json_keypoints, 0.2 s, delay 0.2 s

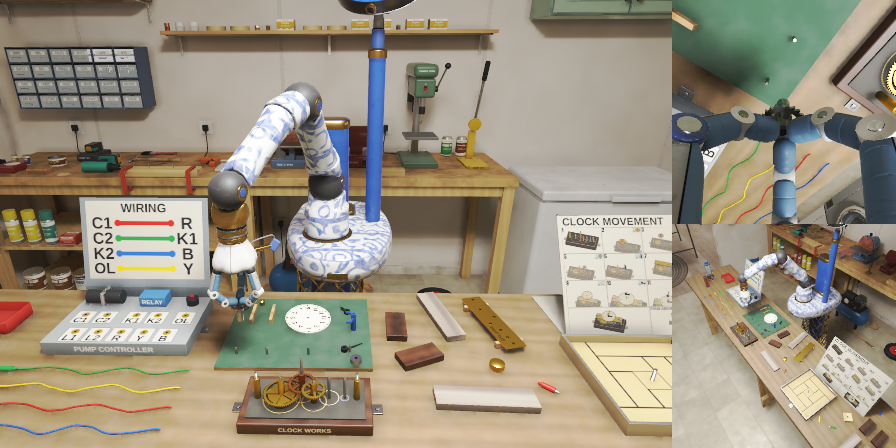R 548 -162 155, 0 0 -100, 100 8 0, 7, tips 0 -13 132, 10 5 132, -9 6 133. Base. Camera 1315 72 651, -93 -3 -38, -3 100 0
{"arm": {"points": [547.8, -161.0, 275.4, 534.6, -162.6, 155.4, 561.5, -160.4, 155.4], "thumb": [0.0, -12.6, 132.5], "index": [9.7, 5.4, 132.2], "middle": [-9.1, 5.8, 132.8]}, "base": [0.0, 0.0, 0.000]}

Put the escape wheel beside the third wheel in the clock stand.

{"arm": {"points": [596.6, -88.0, 304.6, 588.2, -92.8, 184.6, 606.2, -84.3, 184.6], "thumb": [0.0, -9.7, 130.3], "index": [6.8, 4.1, 130.3], "middle": [-5.0, 3.1, 129.7]}, "base": [0.1, -0.1, 0.000]}
